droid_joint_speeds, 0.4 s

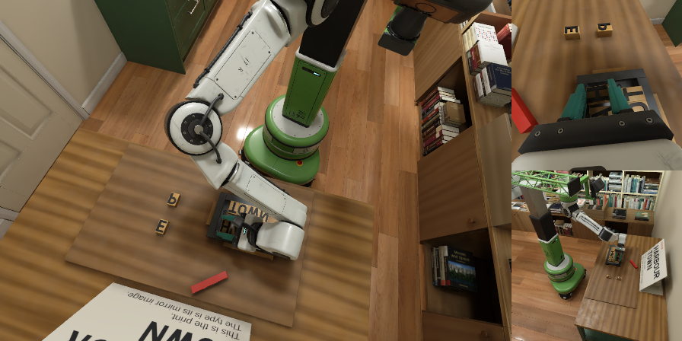R joints 14 78 -131 100 67 -103 -9, 765 40 58, 11 -76 -64, -96 -25 14, 41. Torso joints 574. Base. Camera 862 155 794, -38 -16 -91, -49 87 6

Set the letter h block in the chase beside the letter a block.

[0.02, -0.05, -0.08, 0.11, -0.24, 0.01, 0.34, 0.67, 0.000, 0.000, 0.000, 0.000]
